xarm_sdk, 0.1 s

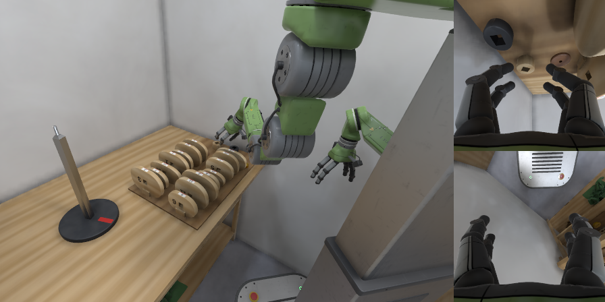R 261 -141 131, 0 0 -100, 0 100 0, 126, tips 18 -74 147, 18 74 147, -18 74 147, -18 -74 147. L 649 227 104, 44 29 -85, -54 84 0, 53, tips 18 35 147, 18 -34 147, -18 -34 147, -18 34 147. Base. Camera -305 439 637, 82 -20 -53, -19 -98 8
right.set_servo_cartesian([260.8, -141.4, 130.8, 180.0, -0.1, 180.0])
right.set_gripper_position(850)
right.move_thumb(18.4, -73.8, 146.7)
right.move_index(18.4, 73.7, 146.7)
right.move_middle(-18.4, 73.7, 146.7)
right.move_ring(-18.4, -73.7, 146.7)
left.set_servo_cartesian([649.0, 227.1, 103.6, 179.8, 31.6, -147.1])
left.set_gripper_position(355)
left.move_thumb(18.4, 34.7, 146.8)
left.move_index(18.4, -33.9, 146.6)
left.move_middle(-18.4, -33.9, 146.6)
left.move_ring(-18.4, 34.3, 146.6)
base.move(0.0, 0.0, 0.0)

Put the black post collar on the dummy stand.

right.set_servo_cartesian([260.3, -141.6, 130.9, 179.9, -0.1, 180.0])
left.set_servo_cartesian([650.4, 217.7, 101.3, 180.1, 31.7, -160.5])
left.set_gripper_position(356)
left.move_thumb(18.4, 35.1, 146.9)
left.move_index(18.4, -34.2, 146.6)
left.move_middle(-18.4, -34.2, 146.6)
left.move_ring(-18.4, 34.2, 146.6)
